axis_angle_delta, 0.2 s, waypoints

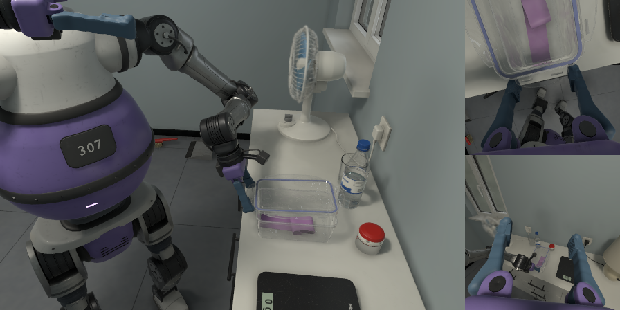R 394 49 1396, 38 92 -7, 87 -38 -31, 100. L 387 301 896, 29 24 -93, 71 -71 4, 84. Camera 855 -135 1483, -63 51 -58, 63 78 0

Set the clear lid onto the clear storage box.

right position: -0.1 0.0 0.0; rotation: 0.28 -0.62 0.73 0.1
left position: 0.4 -0.3 -0.1; rotation: -0.61 -0.71 -0.35 0.3; gripper: 7.4
